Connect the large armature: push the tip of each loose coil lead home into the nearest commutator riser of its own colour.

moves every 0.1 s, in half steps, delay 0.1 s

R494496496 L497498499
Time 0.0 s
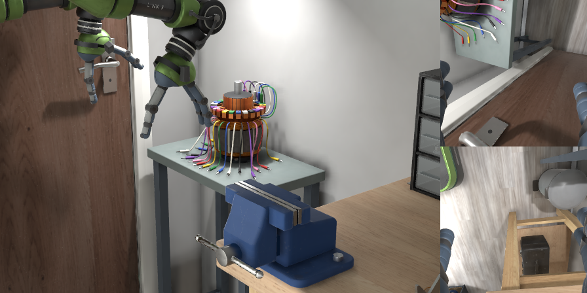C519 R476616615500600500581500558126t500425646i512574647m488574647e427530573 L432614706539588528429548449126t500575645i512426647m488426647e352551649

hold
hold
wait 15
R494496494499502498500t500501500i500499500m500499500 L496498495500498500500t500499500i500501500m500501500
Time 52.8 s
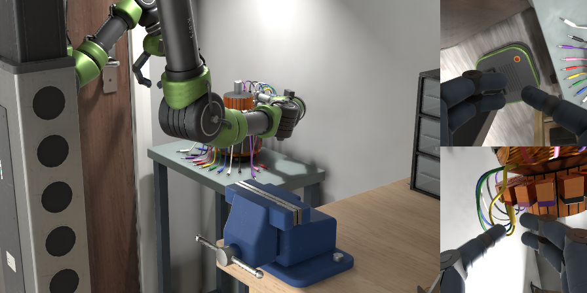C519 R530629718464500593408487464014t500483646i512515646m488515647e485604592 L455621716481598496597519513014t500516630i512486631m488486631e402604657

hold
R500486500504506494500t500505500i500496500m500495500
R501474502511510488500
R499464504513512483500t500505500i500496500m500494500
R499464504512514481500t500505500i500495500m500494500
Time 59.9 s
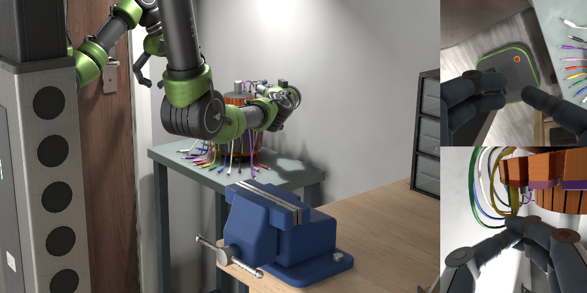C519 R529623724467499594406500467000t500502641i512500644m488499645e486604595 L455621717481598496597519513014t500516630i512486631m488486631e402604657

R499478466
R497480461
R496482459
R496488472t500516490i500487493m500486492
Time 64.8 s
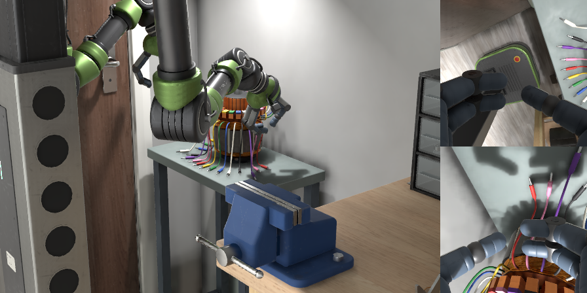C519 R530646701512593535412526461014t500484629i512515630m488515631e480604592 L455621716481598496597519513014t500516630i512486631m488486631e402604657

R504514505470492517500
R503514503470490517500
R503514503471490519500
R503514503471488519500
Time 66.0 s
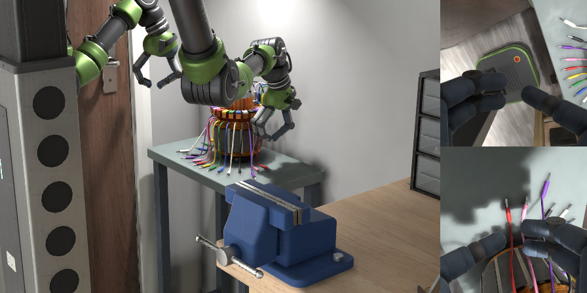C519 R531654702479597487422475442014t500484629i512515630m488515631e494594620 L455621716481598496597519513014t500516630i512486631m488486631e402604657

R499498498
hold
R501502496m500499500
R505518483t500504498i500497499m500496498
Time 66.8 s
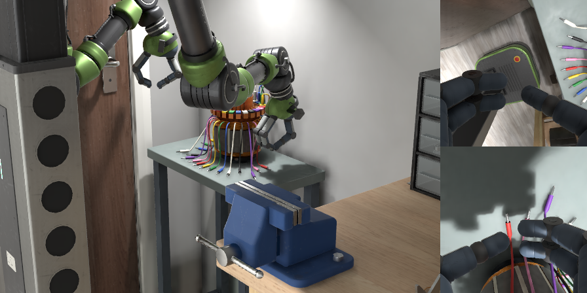C519 R532660698479597486423475441006t500488628i512512629m488511629e494595617 L455621716481598496597519513014t500516630i512486631m488486631e402604657

R489556506t500498502i500501501m500501501
R472542529
R464526542m500502501
R467516539
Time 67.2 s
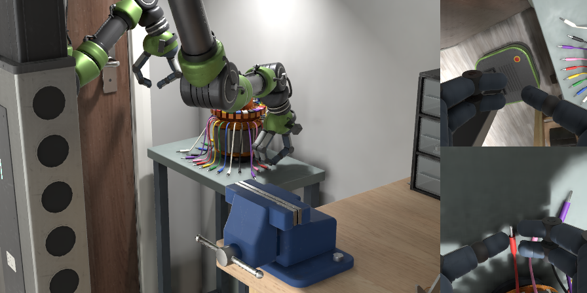C519 R530669699480597486424475441008t500487629i512512630m488511630e493595618 L455621716481598496597519513014t500516630i512486631m488486631e402604657

R477514525
R489514512
R495512504
hold
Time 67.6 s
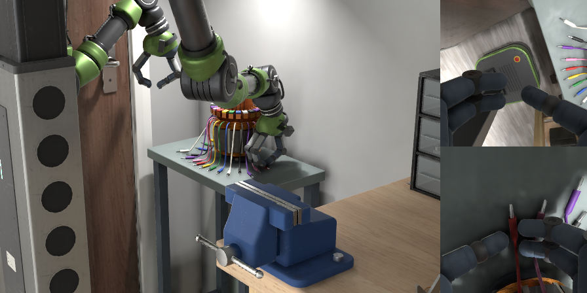C519 R527672704480597486423476441009t500487630i512513630m488512630e493593623 L455621717481598496597519513014t500516630i512486631m488486631e402604657

hold
hold
R496500495
R494500494t500498501
hold
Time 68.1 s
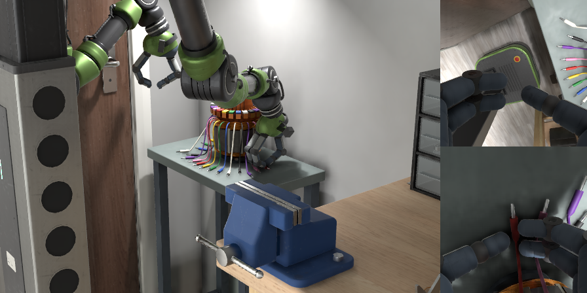C519 R527673704480597486423476441008t500488629i512513630m488512630e493593623 L455621716481598496597519513014t500516630i512486631m488486631e402604657

R496500495t500498501
Rt500498502
Rt500503501i500496500m500496500
Rt500504501m500495500
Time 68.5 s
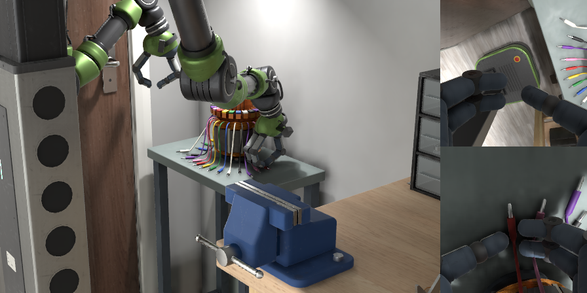C519 R526672704480597487423476440009t500487629i512513630m488512630e493593623 L455621716481598496597519513014t500516630i512486631m488486631e402604657

Rt500505500i500495500m500495500
R499500496t500505500i500495500m500495500
Rt500505500i500498500m500495500
Rt500499500i500501500m500495500
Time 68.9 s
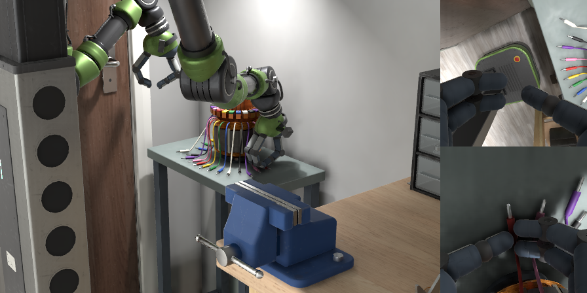C519 R526673704480597486423476441000t500492629i512509631m488507631e493593623 L455621716481598496597519513014t500516630i512486631m488486631e402604657

Rm500494499
Rt500502499i500498499m500498499
Rt500505498i500496498m500498498
Rt500506498i500495498
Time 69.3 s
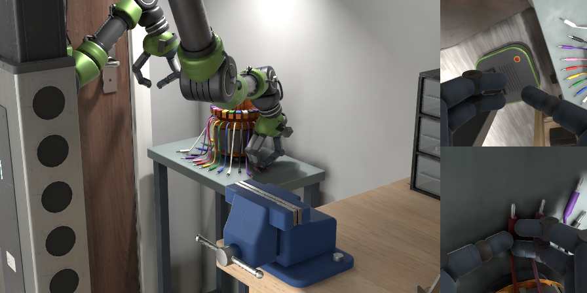C519 R526672704480597486423476440000t500491629i512510631m488504631e493593623 L455621716481598496597519513014t500516630i512486631m488486631e402604657

hold
Rt500504498
Rm500496497
R499498498t500505497i500495497
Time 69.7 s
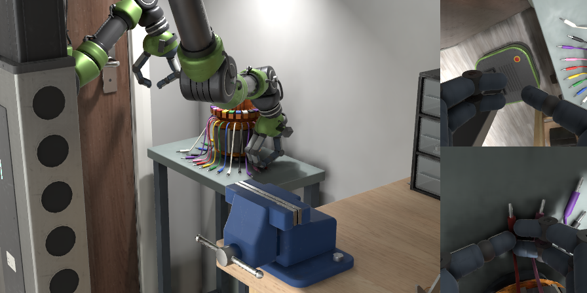C519 R526672704480597486423476440000t500493629i512509631m488506632e493593623 L455621716481598496597519513014t500516630i512486631m488486631e402604657

R499496498m500495497
R499488498t500506497i500494497
R499478498t500506496m500494496
R499476498t500507496i500493497
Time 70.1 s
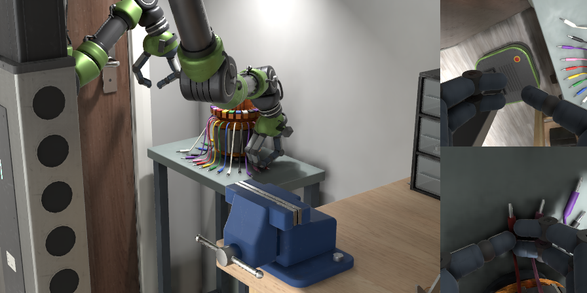C519 R526672704480597486423476440000t500493629i512509631m488506631e493593622 L455621716481598496597519513014t500516630i512486631m488486631e402604657

Rt500507495i500493496
Rt500508495i500492496m500493496
Rm500493495
Rt500509494i500492495
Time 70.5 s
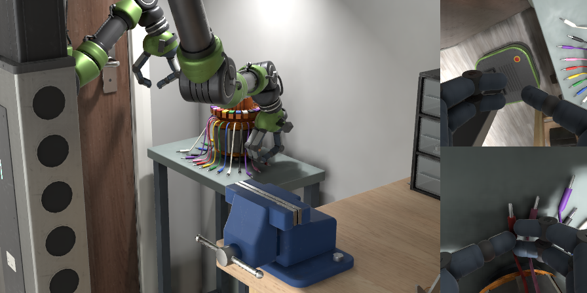C519 R526669704480597486423476440000t500493629i512509631m488505631e493594622 L455621716481598496597519513014t500516630i512486631m488486631e402604657

Ri500491495m500492495
R506476487509506501500
R518440468523518500500t500510493i500490494m500491494
R521404450538528499500
R505382447545536501500t500511492
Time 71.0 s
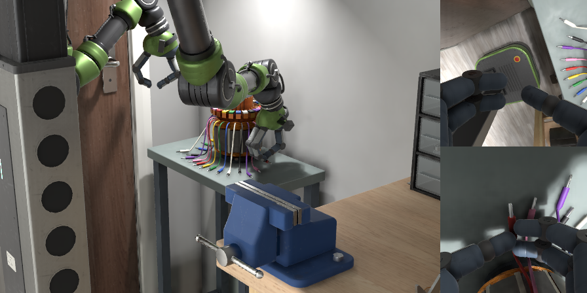C519 R526667703479597489422477441000t500493629i512509631m488505631e492596617 L455621717481598496597519513014t500516630i512486631m488486631e402604657

R480378456551540505500i500489494m500491494
R455396474552540509500t500512491i500489493m500490493
R439420490553538513500i500488493
R434444504554534515500t500513491
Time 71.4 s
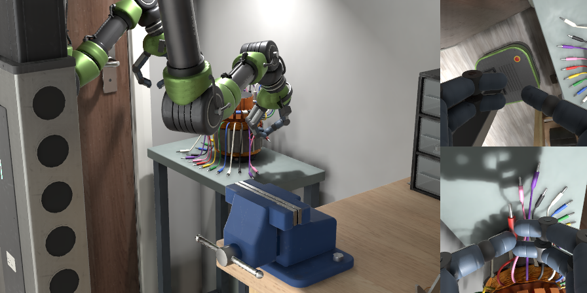C519 R526646695480595524410492457000t500494629i512509631m488505631e484603597 L455621716481598496597519513014t500516630i512486631m488486631e402604657

R438458511556532514500t500513490m500489492
R448468516558530513500t500514490i500487492
R459472517560530513500t500514489
R471474519560526513500
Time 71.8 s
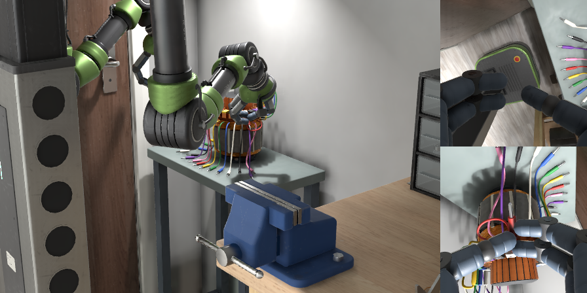C519 R515638698481580557403496474000t500494629i512509631m488505631e477605582 L455621716481598496597519513014t500516630i512486631m488486631e402604657

R481474519562522512500t500515488i500486491m500488491
R492470520563518511500
R507468519566514513500
R525468523566508513500t500516487i500485490m500487491
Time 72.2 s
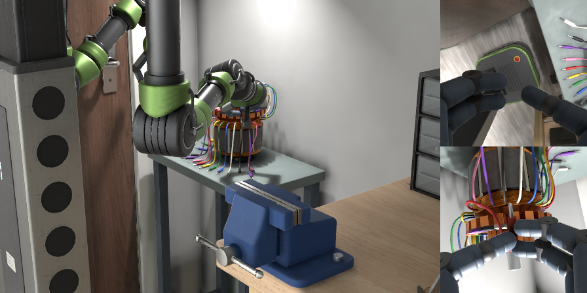C519 R512632702487553584401496487000t500494629i512509631m488505631e473605572 L455621716481598496597519513014t500516630i512486631m488486631e402604657

R540470528563500516500
R552474539559492517500
R555482546550484516500t500517486i500484489m500486490
R550492550539476509500
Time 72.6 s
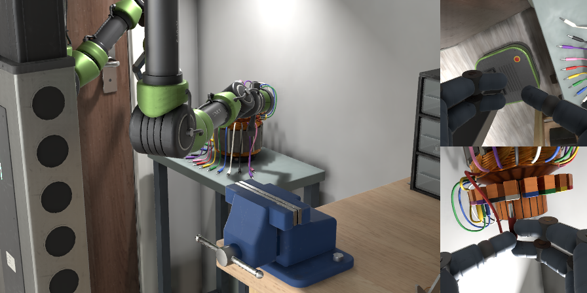C519 R518626708486517598401493487000t500494629i512509631m488504631e473605573 L455621716481598496597519513014t500516630i512486631m488486631e402604657

R540498552528470501500
R531502553518464490500
R520504546509464484500
R510504528504474488500
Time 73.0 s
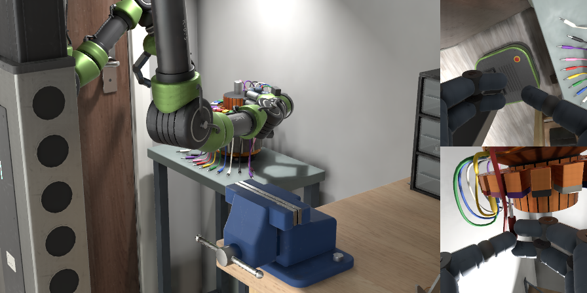C519 R525626717470497595405495469000t500494629i512509631m488504631e481605587 L455621716481598496597519513014t500516630i512486631m488486631e402604657

R502502512500488494500
hold
hold
hold
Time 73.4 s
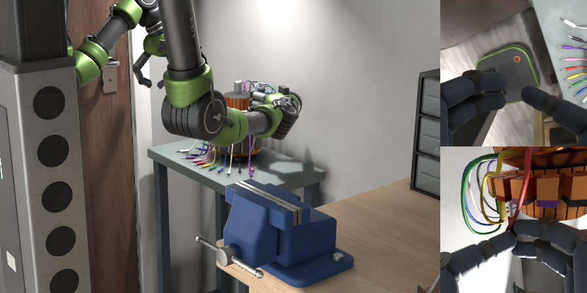C519 R526626721459498591409500459000t500494629i512509631m488504631e486604594 L455621716481598496597519513014t500516630i512486631m488486631e402604657

hold
R500502500
R500504500
R499508498
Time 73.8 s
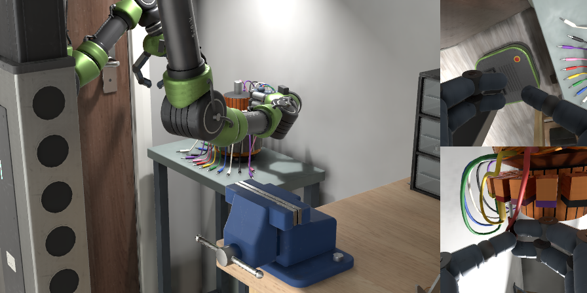C519 R526626721459498591409500459000t500494629i512509631m488504631e486604594 L455621716481598496597519513014t500516630i512486631m488486631e402604657

R499510498
R499512498
hold
hold
